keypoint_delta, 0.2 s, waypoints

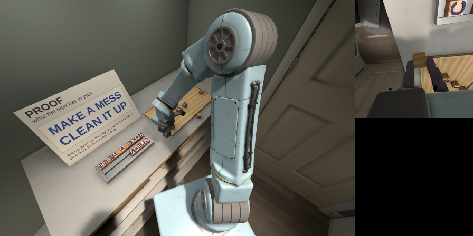R -46 557 387, 1 100 0, -81 1 59, 25. Head -18 49. Camera 646, 0 75 66, 100 0 0

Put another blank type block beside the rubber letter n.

R452500474480500514520500486
